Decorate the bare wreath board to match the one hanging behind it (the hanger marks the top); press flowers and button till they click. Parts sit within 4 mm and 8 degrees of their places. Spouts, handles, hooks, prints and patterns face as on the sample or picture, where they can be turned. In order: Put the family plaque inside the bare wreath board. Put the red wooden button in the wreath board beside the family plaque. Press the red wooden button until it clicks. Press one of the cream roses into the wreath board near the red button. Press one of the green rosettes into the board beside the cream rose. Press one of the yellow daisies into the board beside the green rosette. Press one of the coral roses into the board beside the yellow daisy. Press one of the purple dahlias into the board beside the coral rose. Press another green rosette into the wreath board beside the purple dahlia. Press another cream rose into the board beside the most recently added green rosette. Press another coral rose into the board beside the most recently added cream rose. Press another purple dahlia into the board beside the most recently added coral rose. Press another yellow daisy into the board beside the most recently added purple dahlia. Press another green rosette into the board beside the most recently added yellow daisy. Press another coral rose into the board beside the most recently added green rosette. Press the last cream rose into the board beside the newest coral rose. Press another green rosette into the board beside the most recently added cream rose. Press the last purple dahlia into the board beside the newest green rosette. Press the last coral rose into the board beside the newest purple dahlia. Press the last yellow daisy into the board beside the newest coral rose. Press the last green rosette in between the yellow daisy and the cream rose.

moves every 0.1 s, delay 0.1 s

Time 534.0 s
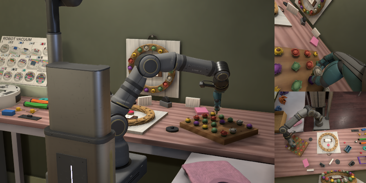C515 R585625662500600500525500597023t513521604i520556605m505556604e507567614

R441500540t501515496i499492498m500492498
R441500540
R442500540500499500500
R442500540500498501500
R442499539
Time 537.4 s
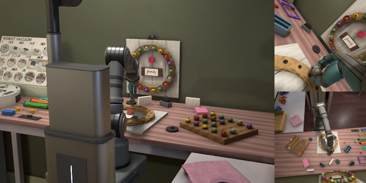C515 R495632724500600500517500599025t513519604i520557606m505557605e482563624

R502517501
R501518500
R500515500
R500510499
R501506500
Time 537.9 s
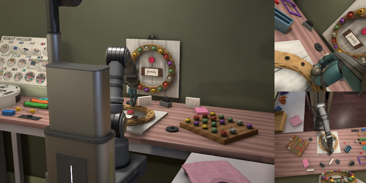C515 R495638724500600500517500599025t513519604i521556605m505556605e482563625

R501505500
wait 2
R502501500t501512497i499494498m500494498
R502498500t500501500i500499500m500499500
R502490499t500499500i500501500m500501500
R504481497t500499500i500502500m500502500
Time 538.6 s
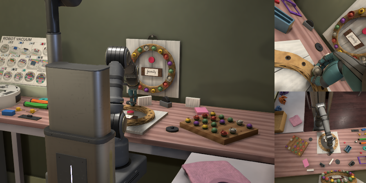C515 R495638724500600500517500599028t513517605i521557606m505557605e482563625

R515473490500501500500t500499500i500502500m500502500
R527472480t500498500i500502500m500503500
R541480470500502500500t500493500i499509500m500508500
R549488464500502500500t500492500i499511500m500510500
R554495460
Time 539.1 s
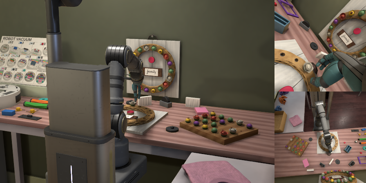C515 R504630718500600500518500598039t513513605i521564606m505564605e483561617

R555498459500502500500
R556500459m500502500
R556500459500502500500
R556500459
R556500459500502500500t499500500
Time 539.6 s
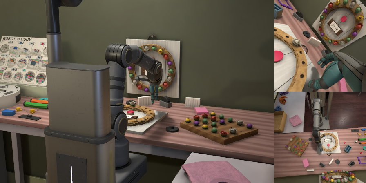C515 R526629701500600500521500598049t513508605i520570606m505570605e485559611

R555500459500502500500
R555500459
R555500460499502500500
R556500459499502500500
R556500459
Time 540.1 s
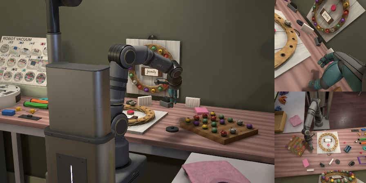C515 R548629685500600500523500597050t512508605i520570606m505570605e489560610

R555500459500502500500
R555501459500502500500
R554502460
R548510465500502500500
R539517472
